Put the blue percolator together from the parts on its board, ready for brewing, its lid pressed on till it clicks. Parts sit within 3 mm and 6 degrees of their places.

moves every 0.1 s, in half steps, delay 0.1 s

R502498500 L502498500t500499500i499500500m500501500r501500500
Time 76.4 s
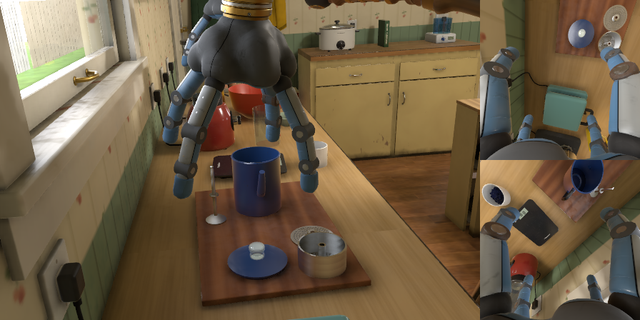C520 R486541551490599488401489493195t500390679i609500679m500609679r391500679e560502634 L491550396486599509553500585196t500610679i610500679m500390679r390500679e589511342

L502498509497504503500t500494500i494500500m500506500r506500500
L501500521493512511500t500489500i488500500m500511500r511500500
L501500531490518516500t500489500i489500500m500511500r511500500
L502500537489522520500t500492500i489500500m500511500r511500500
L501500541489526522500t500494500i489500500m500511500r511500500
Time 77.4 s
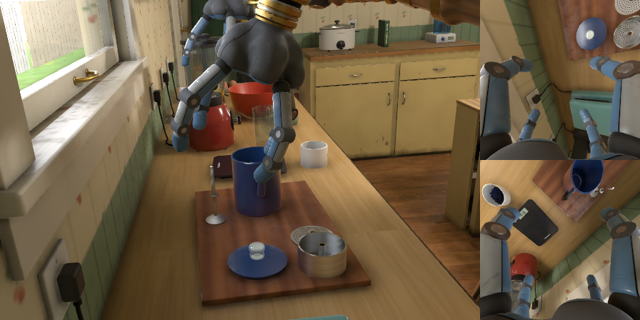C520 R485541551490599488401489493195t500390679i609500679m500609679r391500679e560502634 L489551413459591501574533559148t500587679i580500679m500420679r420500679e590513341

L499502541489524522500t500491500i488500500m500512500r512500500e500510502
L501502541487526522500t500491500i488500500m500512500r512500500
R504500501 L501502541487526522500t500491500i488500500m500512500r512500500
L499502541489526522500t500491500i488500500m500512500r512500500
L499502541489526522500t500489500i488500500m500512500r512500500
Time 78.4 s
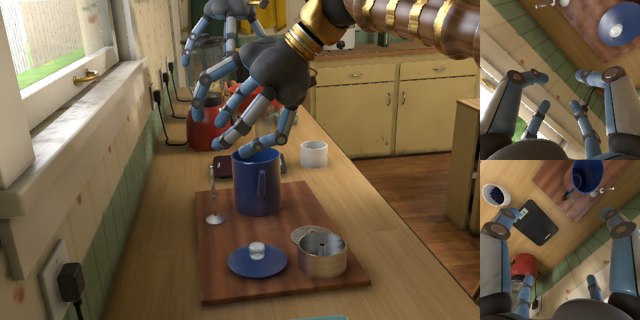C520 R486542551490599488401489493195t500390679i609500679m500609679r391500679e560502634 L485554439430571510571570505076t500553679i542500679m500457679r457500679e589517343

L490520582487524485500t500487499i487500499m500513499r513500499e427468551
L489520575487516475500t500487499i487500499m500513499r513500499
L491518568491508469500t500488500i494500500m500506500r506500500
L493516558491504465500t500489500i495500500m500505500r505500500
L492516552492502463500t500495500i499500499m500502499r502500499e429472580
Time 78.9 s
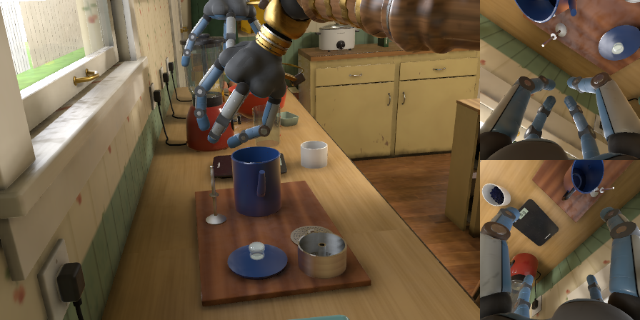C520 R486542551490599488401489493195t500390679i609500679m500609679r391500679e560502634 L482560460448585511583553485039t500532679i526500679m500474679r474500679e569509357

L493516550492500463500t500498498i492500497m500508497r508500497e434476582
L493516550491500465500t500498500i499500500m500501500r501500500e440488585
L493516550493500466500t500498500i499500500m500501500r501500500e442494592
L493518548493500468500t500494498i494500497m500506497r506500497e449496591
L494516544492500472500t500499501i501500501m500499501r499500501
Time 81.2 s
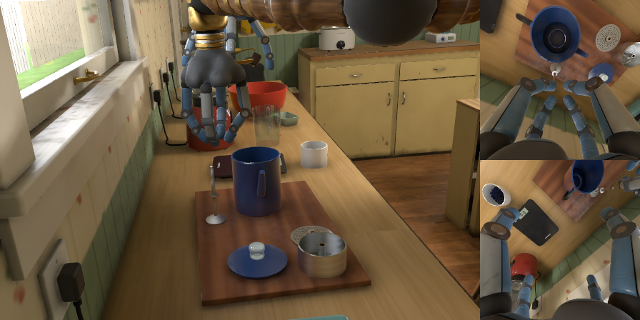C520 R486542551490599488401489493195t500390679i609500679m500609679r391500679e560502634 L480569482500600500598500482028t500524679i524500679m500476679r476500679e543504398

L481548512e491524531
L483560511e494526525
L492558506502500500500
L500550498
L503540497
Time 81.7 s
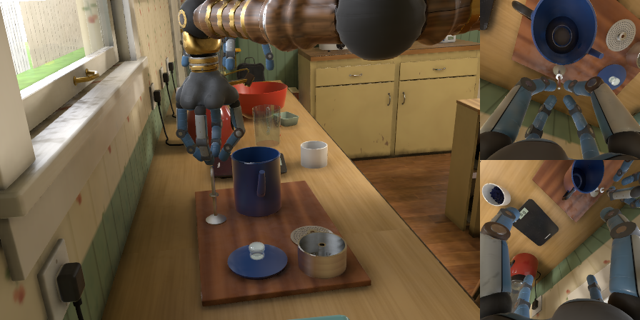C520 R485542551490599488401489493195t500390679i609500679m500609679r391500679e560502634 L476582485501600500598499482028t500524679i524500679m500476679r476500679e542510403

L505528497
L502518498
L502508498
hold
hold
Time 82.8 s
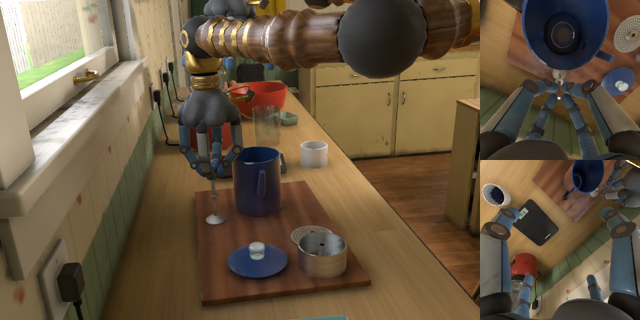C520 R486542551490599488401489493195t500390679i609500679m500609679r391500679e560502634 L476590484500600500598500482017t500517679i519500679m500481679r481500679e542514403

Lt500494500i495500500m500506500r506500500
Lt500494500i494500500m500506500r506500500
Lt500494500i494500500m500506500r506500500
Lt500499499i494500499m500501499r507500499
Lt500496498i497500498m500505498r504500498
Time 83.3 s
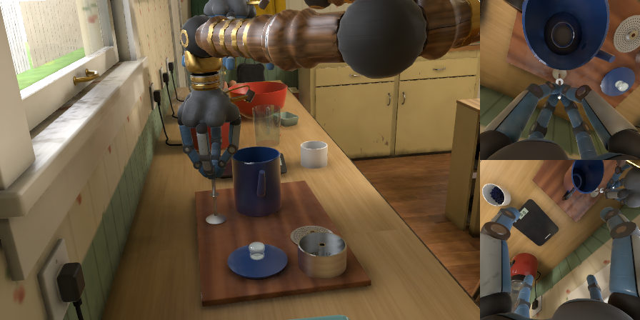C520 R486542551490599488401489493195t500390679i609500679m500609679r391500679e560502634 L476589484500600500598500482005t500510681i512500680m500486681r488500681e542514403

Lt500493496i493500496m500510495r507500495
Lt500490495i489500493m500514493r511500493
L502490498
L502472498
L502446498e494470507
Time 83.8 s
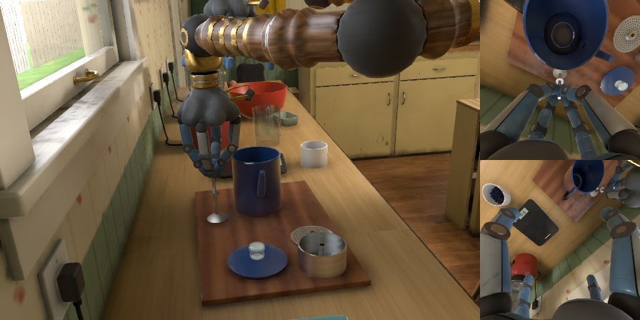C520 R486542551490599488401489493195t500390679i609500679m500609679r391500679e560502634 L476588484500600500598500482003t500509680i511500679m500487680r489500680e542514403

L503420497e495454503
L503404497e494454507
L504400499
Re495504495 L513402505e495450511
L526406512e498448510
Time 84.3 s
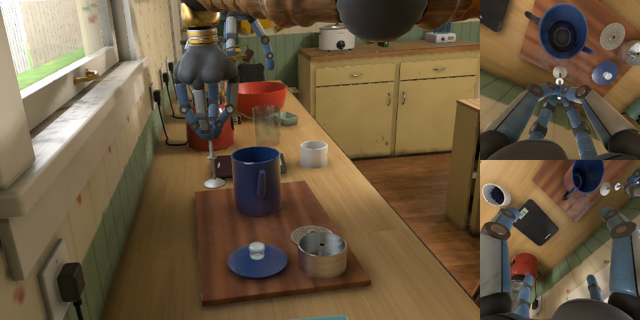C520 R486542551490599488401489493195t500390679i609500679m500609679r391500679e560502634 L476565485500600501598500482003t500509680i511500679m500487680r489500679e542503402

L546420523
L568444534
L575466540
L570488536e498494508
L557502529
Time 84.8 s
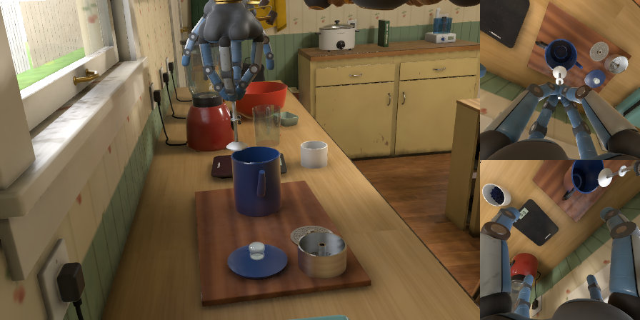C520 R486542551490599488401489493195t500390679i609500679m500609679r391500679e560502634 L492549494499600500598501482003t500509680i511500679m500487680r489500679e542493402

L539508519
L524510512
L515508505
L510506502
L506504499
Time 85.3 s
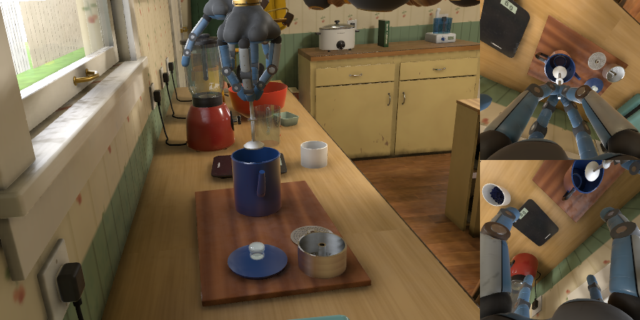C520 R486542551490599488401489493195t500390679i609500679m500609679r391500679e560502634 L499551498500600500598500482003t500509680i511500679m500487680r489500679e542494403

hold
Lt500492496i491499495m499514492
hold
hold
L504524499
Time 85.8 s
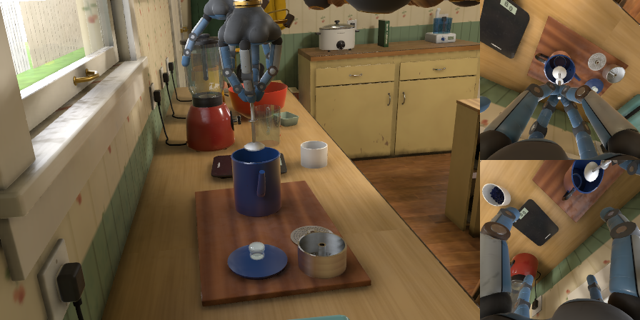C520 R486542551490599488401489493195t500390679i609500679m500609679r391500679e560502634 L500552498500600500598500482003t500509680i511500679m500487680r489500680e542494403

L504550499
L505570497e497538503
L503582497e500542500
L504588499e499546504
L504586499
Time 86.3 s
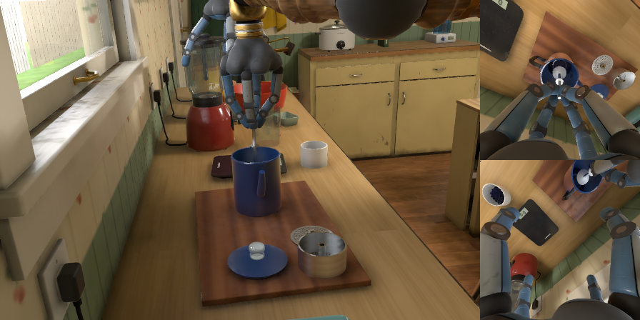C520 R486542551490599488401489493195t500390679i609500679m500609679r391500679e560502634 L500567498501600500598499482003t500509680i511500679m500487680r489500680e542502403

L505572497
L503556497500500502500
L503538497
L504526499
L502518498
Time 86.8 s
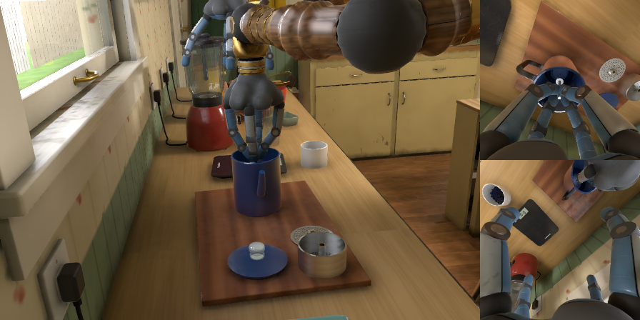C520 R486542551490599488401489493195t500390679i609500679m500609679r391500679e560503634 L500586498500600500598500482003t500509680i511500679m500487680r489500680e542513403

L502512498
L503506497
L503502497m500514492r510499494
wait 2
Lt500496498i495500498m500507497r505499498
Lt500500501i499500500m500500501r500500501
Lt500501500i501500500m500499500r499500500
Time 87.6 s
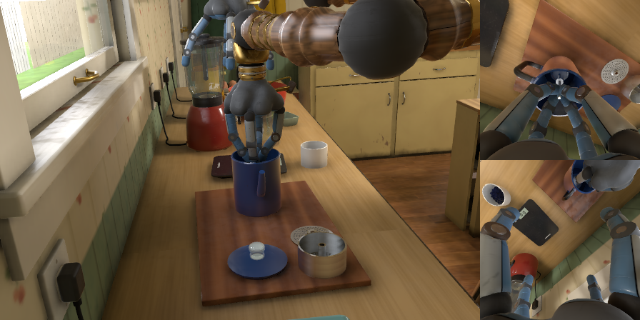C520 R486542551490599488401489493195t500390679i609500679m500609679r391500679e560503634 L500589498500600500598500482003t500509680i512500679m500487680r489500679e542515403

Lt500501499i502500499m500499499r499500499
Lt500502499i502500499m500498499r498500499
Lt500503500i503500500r497500500
Lt500509499i508500500m500493499r492500500
Lt500509499m500494499
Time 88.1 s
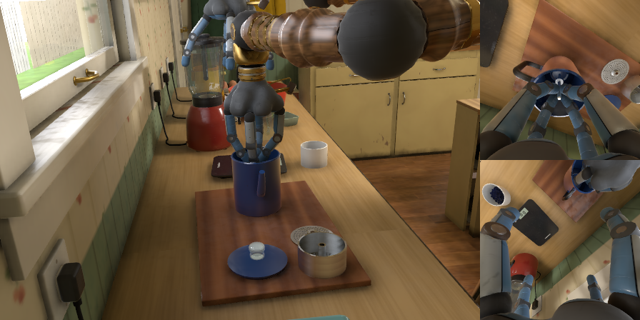C520 R486542551490599488401489493195t500390679i609500679m500609679r391500679e560503634 L500589498500600500598500482010t500513680i515500679m500484680r485500679e542515403

L502498498t500506499i504500500m500496499r496500500
Lm500499500
L502482498e497484505
L502454498
L510434484t500499500
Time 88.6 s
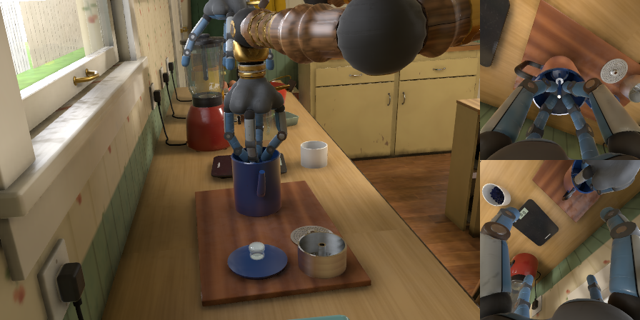C520 R486542551490599488401489493195t500390679i609500679m500609679r391500679e560503634 L500586498500600500598500482022t500521679i520500679m500479679r480500679e542513403

L519432459
L529452435e519476443
L538488414e532498421
L542514403e540514415
L543520401e546516414
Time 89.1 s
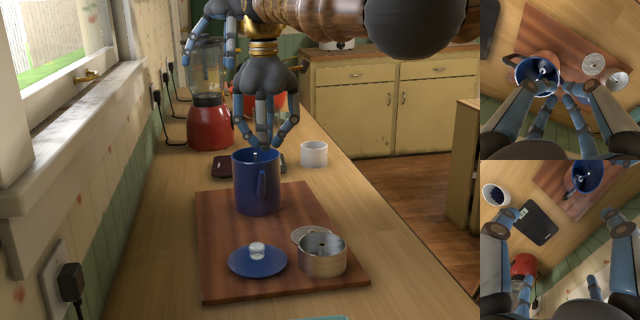C520 R486542551490599488401489493195t500390679i609500679m500609679r391500679e560502634 L506575485499600500598501482021t500520679i520500679m500479679r480500679e547507389

L543518401e552516415
L544518403e558514415
L546520404e561512419
L544520403e564512426
L541520407e567512429
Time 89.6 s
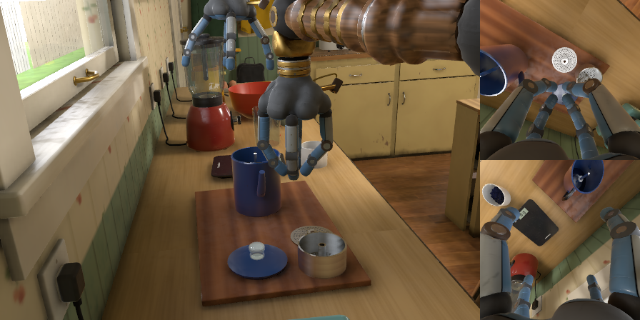C520 R486542551490599488401489493195t500390679i609500679m500609679r391500679e560503634 L519581456499600500598501482021t500520679i520500679m500479679r480500679e564511364

L538522414e565510437
L530520431
L521514453
L515510471
L510506482
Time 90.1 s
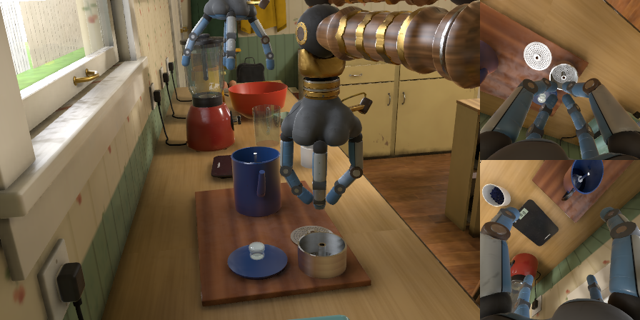C520 R486541551490599488401489493195t500390679i609500679m500609679r391500679e560503634 L527587437500600500598501482021t500520679i520500679m500479679r480500679e581514348

L507502489
L506502493
hold
hold
hold
hold
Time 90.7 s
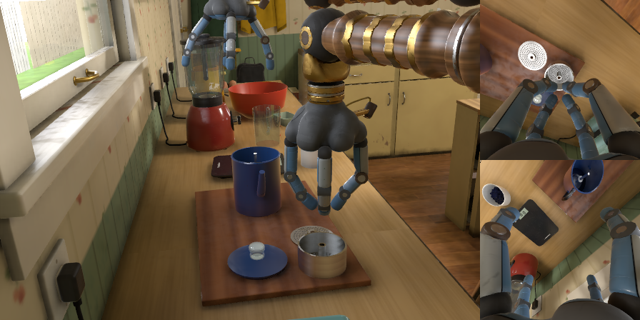C520 R486542551490599488401489493195t500390679i609500679m500609679r391500679e560503634 L528588434500600500598500482021t500520679i520500679m500479679r480500679e584514346

hold
L502498502
hold
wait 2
L500526500
L500556500e499530506
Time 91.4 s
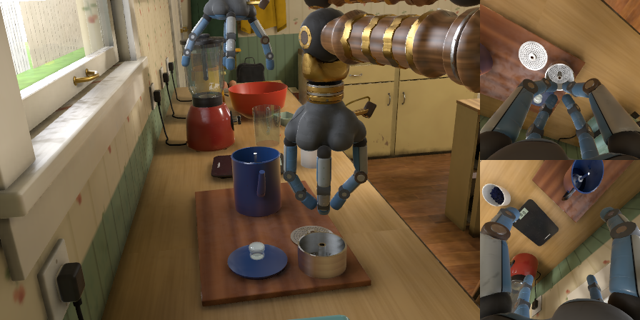C520 R486542551490599488401489493195t500390679i609500679m500609679r391500679e560503634 L528588435500600500598500482021t500520679i520500679m500479679r480500679e583514346

L500570500e498534508
L500570502
L502558500
L502542500
L504526499
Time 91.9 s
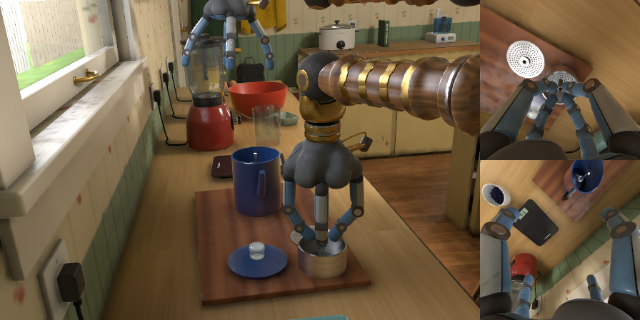C520 R486542551490599488401489493195t500390679i609500679m500609679r391500679e560503634 L528605435500600500598500482021t500520679i520500679m500479679r480500679e584523348

L504516499
hold
hold
hold
Lt500495500i495500500m500506500r506500500
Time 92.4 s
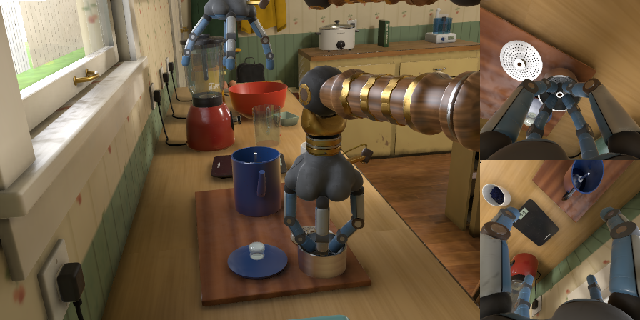C520 R486542551490599488401489493195t500390679i609500679m500609679r391500679e560503634 L528610435500600500598500482021t500520679i520500679m500479679r480500679e584526348

L502500500
Lt500495500i495500500m500506499r507500499
L502498500t500499500i499500500m500502499r503500499
Lt500497498i495500497m500506496r506500496
Lt500494496i490500494m500511494r511500494
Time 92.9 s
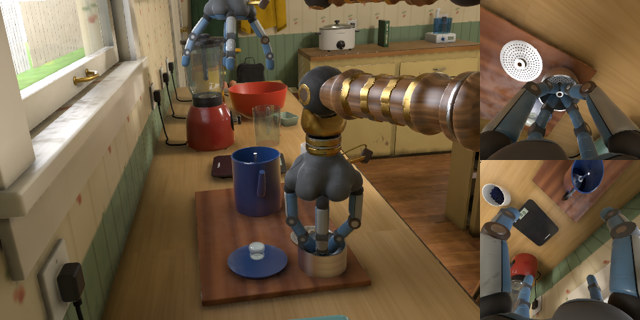C520 R486542551490599488401489493195t500390679i609500679m500609679r391500679e560503634 L528610435500600500598500482012t500515679i516500679m500484679r485500680e584526348

Lt500492495i487500492m500513493r513500492
Lt500494496i491500494m500509495r510500494
L502488500t500495497i491500495
L502470500
L498448510e483468504
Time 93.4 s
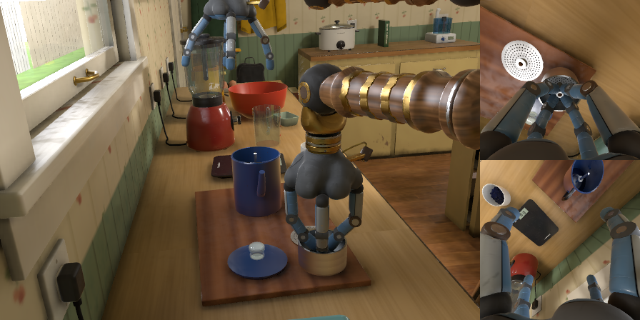C520 R486542551490599488401489493195t500390679i609500679m500609679r391500679e560503634 L528608435500600500598500482009t500514678i515500678m500485678r486500678e584526348

L490428526
L484418546
L478418561t500493496i490500494m500510494r511500494
L475422566t500492496i488500494m500512494r512500494e438460549
L472426568t500493497i490500495m500510495r511500495e439456552
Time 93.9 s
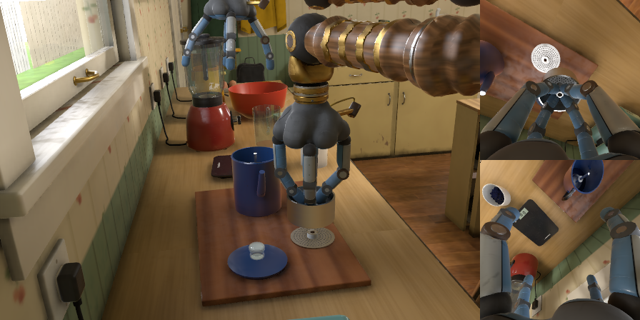C520 R486542551490599488401489493195t500390679i609500679m500609679r391500679e560503634 L523588446500600500598500482009t500514678i515500678m500486678r486500678e575516353

L472432572t500494497i491500495m500508496r509500495
L470442577
L467454585
L463466590e440478583
L463480592e446486586
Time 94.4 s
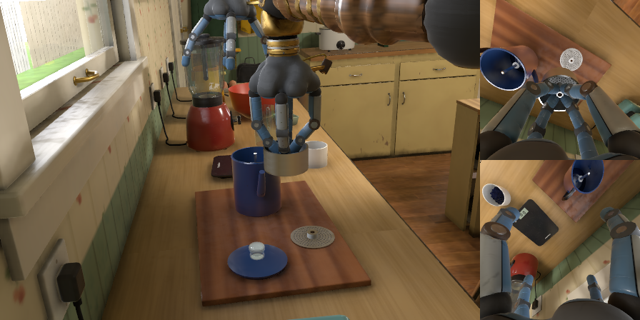C520 R486542551490599488401489493195t500390679i609500679m500609679r391500679e560502634 L513572468500600500598500482009t500514678i515500678m500485678r486500679e558507371

L462488594m500509495r510500494e449494589
Re495500497 L466494589t500493496i489500494m500511494r512500494e458498587
L470498579t500492495i488500493m500512493r513500493e466500578
L476500562t500491495i487500493m500513493
L486508542r514500492
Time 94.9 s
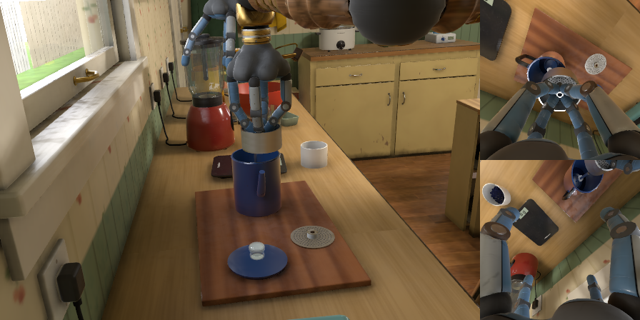C520 R486542551490599488401489493195t500390679i609500679m500609679r391500679e560502634 L503570493501600499598499482009t500514678i514500678m500486678r486500679e544503395

L490506524
L495506513t500493496i489500494m500511494r511500494
L499504506t500495497i491500495m500508495r509500495
L502502502
L502502500t500494497m500508496
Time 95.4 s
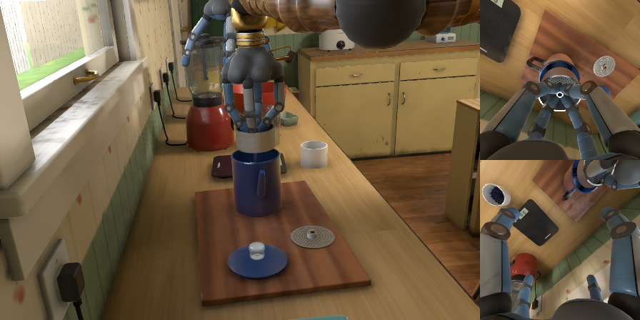C520 R486542551490599488401489493195t500390679i609500679m500609679r391500679e560502634 L500571498500600500598500482009t500514678i514500678m500486678r486500679e542505403

hold
hold
hold
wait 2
L503496497
L503496495
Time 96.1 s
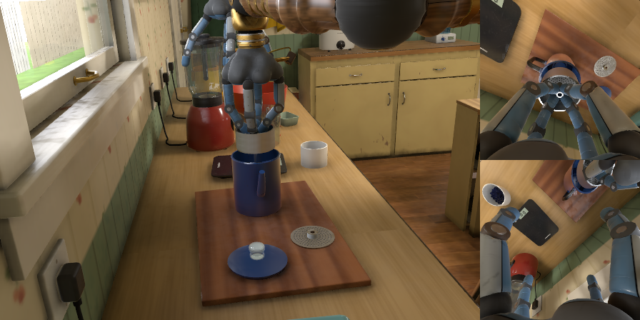C520 R486542551490599488401489493195t500390679i609500679m500609679r391500679e560502634 L500572499500600500598500482010t500514678i514500678m500485678r486500679e542505403

hold
hold
hold
L502510498
L502522498502502500500
L502526498
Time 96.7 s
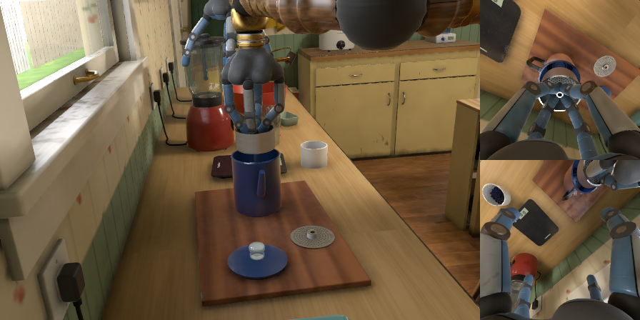C520 R486542551490599488401489493195t500390679i609500679m500609679r391500679e560502634 L500573498500600500598500482010t500514678i514500678m500485678r486500679e542506403

L502524498e499510506
L502522498
L502518498t500493496i491501495m500509495r510499494
L503510497
L503502497
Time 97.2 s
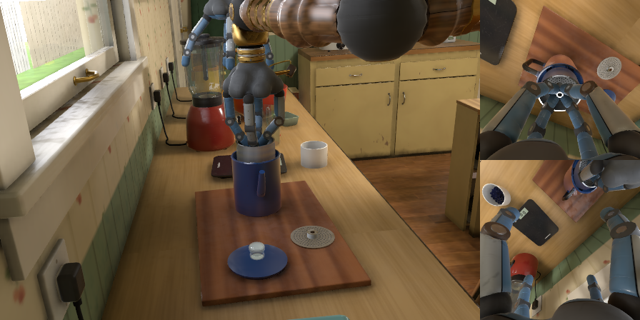C520 R486542551490599488401489493195t500390679i609500679m500609679r391500679e560502634 L500579499500600500598500481010t500514678i514500678m500485678r486500679e542509402

Lt500494496r509500495
hold
L502502498
L502520498
L502540498
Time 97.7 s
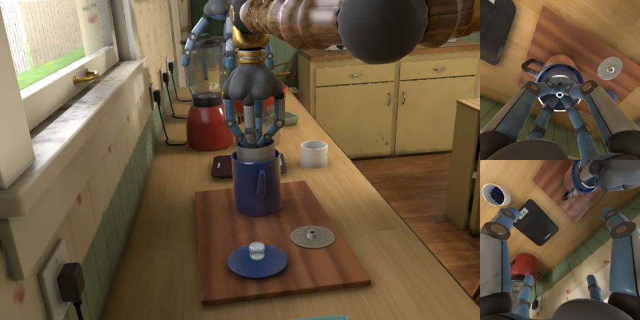C520 R486542551490599488401489493195t500390679i609500679m500609679r391500679e560502634 L500581498500600501598500481009t500514677i515500678m500485678r486500678e542510402

L502544498
L502538498
L505526497t500493497i490500495m499510495r510500495e501514504
L505516497t500494497i491500495m499508495r509500495e499506506
L502506498i490500495m499509495r510500495e499504506
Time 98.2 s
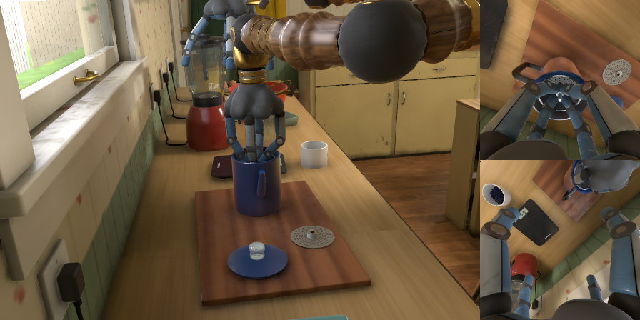C520 R486542551490599488401489493195t500390679i609500679m500609679r391500679e560502634 L500591499500600500598500481009t500514678i514500678m500485678r486500678e543516403

Li491500495m500508496r509500495e499504506
hold
L503500497
hold
hold
Lt500497499i495500498m500504498r505500498
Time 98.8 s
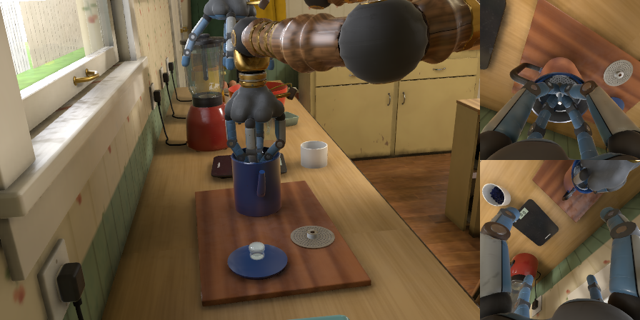C520 R486542551490599488401489493195t500390679i609500679m500609679r391500679e560502634 L500592499500600501598500481009t500514678i514500678m500485678r486500678e543516403

Lt500501500i499500500m500501500r501500500
Li501500500m500499500r499500500
Lt500501500i502500500m500498500r498500500
Lt500502499i502500499m500498499r498500499
Lt500502500
Lt500501500i502500500m500499500
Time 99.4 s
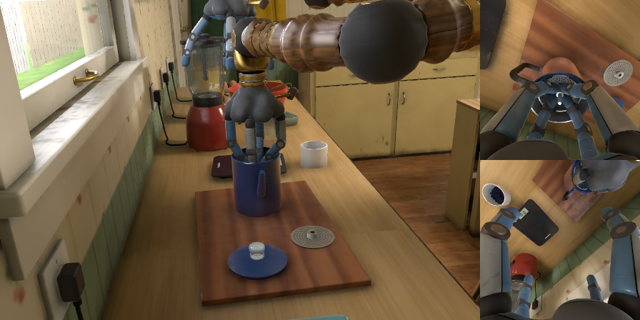C520 R486542551490599488401489493195t500390679i609500679m500609679r391500679e560502634 L500592499500600501598500481014t500516678i516500678m500483678r484500679e543516403

hold
L502484498i503500501r497500501
L502456498
L506432493m500499500r498500501e497464497
L512416484t500501500e498454491
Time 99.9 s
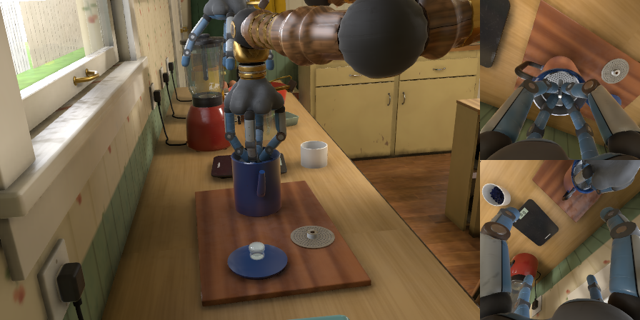C520 R486542551490599488401489493195t500390679i609500679m500609679r391500679e560502634 L500586498500600501598500481016t500517678i518500678m500482678r482500678e543514402

L526434465
L545484438t500502501
L553520422
L555534418e538524422
L557538421i501500501e542520423
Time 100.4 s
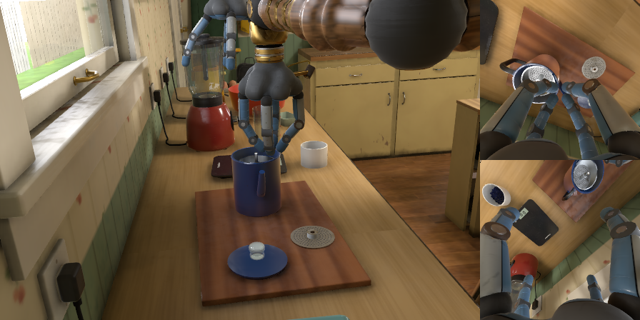C520 R486542551490599488401489493195t500390679i609500679m500609679r391500679e560502634 L510579484499600501598501481018t500519679i519500678m500481678r481500679e548510389

L559538421e545522428
L553534428e546522432
L547532437e541518446
L536528449
L524520464
